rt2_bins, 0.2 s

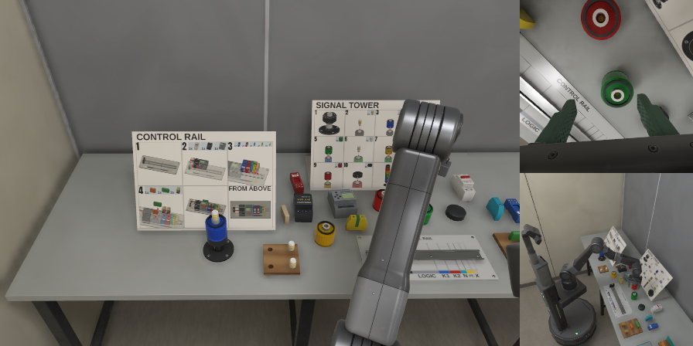R 408 -510 129, 0 1 -100, 48 -87 -1, 74. Base. Camera -155 313 918, 69 -35 -64, -45 -89 0

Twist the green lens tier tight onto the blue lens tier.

0 123 111 117 129 127 132 84 128 128 128
